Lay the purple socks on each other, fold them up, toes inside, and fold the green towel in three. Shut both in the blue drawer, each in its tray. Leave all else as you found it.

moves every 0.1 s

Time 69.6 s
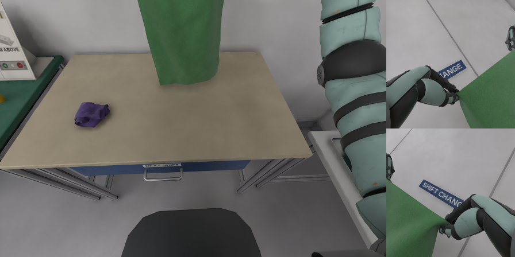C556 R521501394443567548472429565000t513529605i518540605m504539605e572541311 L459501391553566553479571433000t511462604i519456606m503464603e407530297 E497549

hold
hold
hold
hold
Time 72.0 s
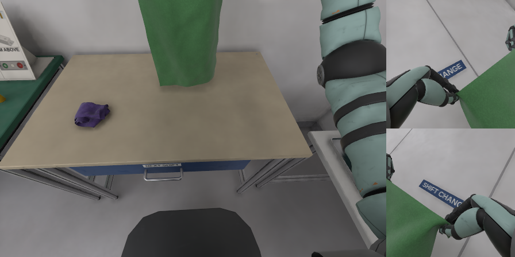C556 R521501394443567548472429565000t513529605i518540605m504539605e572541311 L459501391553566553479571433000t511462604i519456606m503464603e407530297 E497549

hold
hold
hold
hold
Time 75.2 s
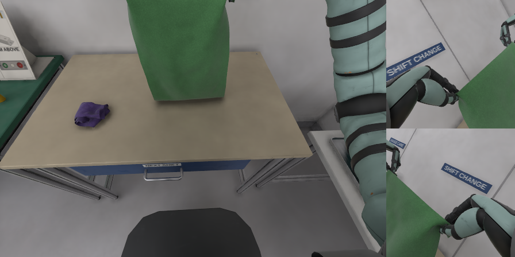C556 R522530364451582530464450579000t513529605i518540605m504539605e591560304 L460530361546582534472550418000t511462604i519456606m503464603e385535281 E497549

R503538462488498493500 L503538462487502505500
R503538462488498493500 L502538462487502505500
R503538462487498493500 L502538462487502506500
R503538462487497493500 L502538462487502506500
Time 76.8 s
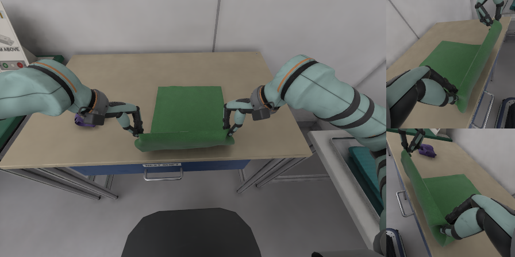C556 R525588309484593467447520583000t513529605i518540605m504539605e611571286 L463587306519593468455480413000t511461604i519456606m503464603e376540269 E497549

hold
R501499498500500499500
hold
hold
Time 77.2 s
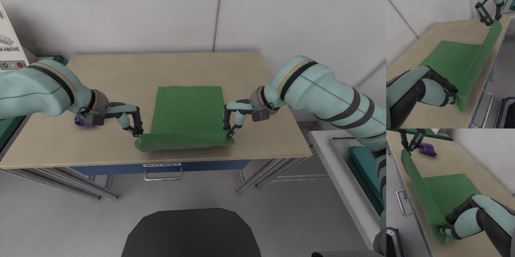C556 R525588309485593467447520583000t513529605i518540605m504539605e611570286 L463587306519593468455480413000t511461604i519456606m503464603e376540269 E497549

R500496506498502499500 L500496506499499501500
R500493514497504498500 L500494514497498502500
R501495524496507498500 L500497525496496502500
R501499532496509498500e488497512 L500502533496495503500
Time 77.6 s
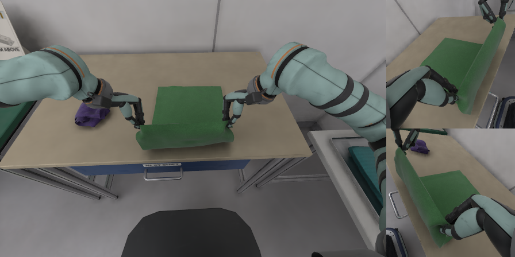C556 R525587317484592464455526585000t513529605i518540605m504539605e609567290 L463587314518592464459474412000t511461604i519456606m503464603e379540274 E497549

R500509536497509498500e485506511 L500511537497494503500
R500519537498509498500e484512508 L500519539498492502500
R500524536498508498500e483515506 L500524539499492502500
R501526535499508498500e482516506 L499527537499492502500
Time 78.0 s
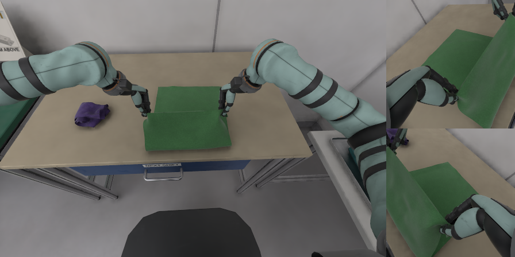C556 R524595333483591461466531589000t513529605i518540605m504539605e602571293 L463596331519591462470469410000t511461604i519456606m503464603e386546282 E497549

R501529535500508497500e481517506 L499529536500492502500
R500530533500508497500 L500530534500492503500
R500528528499507497500 L500527529500493503500
R501526522500505497500 L500524523500495502500
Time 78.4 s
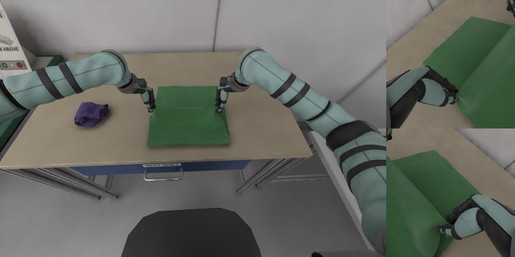C556 R524608347482590461477535591000t513529605i518540605m504539605e594577296 L463608345519590462480465408000t511461604i519456606m503464603e394553289 E497549

R500518514501503499500 L500518515
R500511507 L500511508501499501500
R500504502
R501500500 L500500499
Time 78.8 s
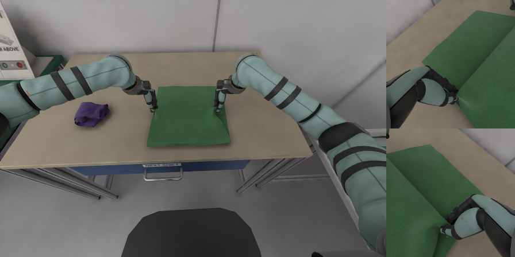C556 R524613350482591462478534591000t513529605i518540605m504539605e591579296 L463613349519591462482465408000t511461604i519456606m503464603e397557291 E497549

hold
hold
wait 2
L501499500
R501499499 L501499501
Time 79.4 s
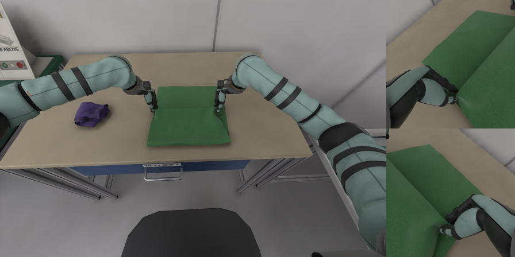C556 R524613351482591462478534592000t513529605i518540605m504539605e591579296 L463613349519591462482466408000t511461604i519456606m503464603e398557291 E497549

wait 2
L500498499
hold
R500497499t502521492i498489495m500499498 Lt503485493i498514494m501499500
R500496499t500504497i500506500m499512500 Lt502504499i499497499m500486502
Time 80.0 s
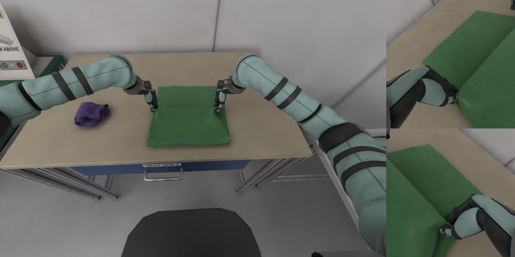C556 R524613351482591462478534592000t514529605i520540605m504541605e591579296 L463613349519591462482466408000t511461603i517455606m503463603e398557292 E497549

R500495499t499489499i500518501m499519501 Lt502521501i500484500m499476503
R501495499t499485499i497519500m500521500 Lt501523502i502481499m499477503
R502494500t499483500i499520499m500516500 L499498500t501527501i501483498m500480502
R504493501t500491500i498511499 L497497502t500513500i500488497m502483499
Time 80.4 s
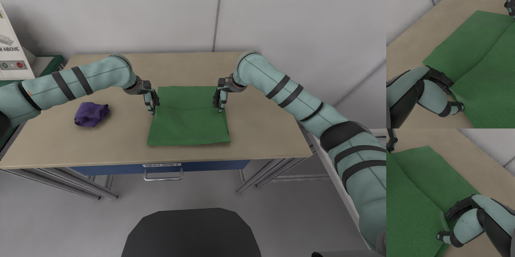C556 R525611351482591462478534592033t513516604i519561605m503562605e592578296 L463613350519591462482466408033t513484605i518436605m503439605e398557292 E497549

R511492505501500499500t500497500i499506500m500503500 L492494506501500500500t500504500i500492498m502487499
R517491510502500499500 L486490511502499501500t500499500m502490499
R518489515505501498500 L483486515505499502500i499500500
R516488518509501497500i500499500 L483483517509500503500i499503500m501498500
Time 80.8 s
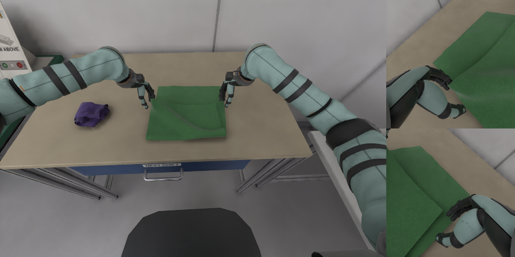C556 R532607357484593467480529594037t513515604i518564605m503564605e594576296 L457609356518593468483470406043t513485604i519429604m504430604e397555291 E497549

R511489516509501497500 L487484515510500504500i499505501m500500501
R506491512508500497500 L491488511508499503500i499507501m500501501
R502494506505500498500 L495493505505499502500i499507501m500502501
R500497501 L498496501502500501500i499507501m500502501
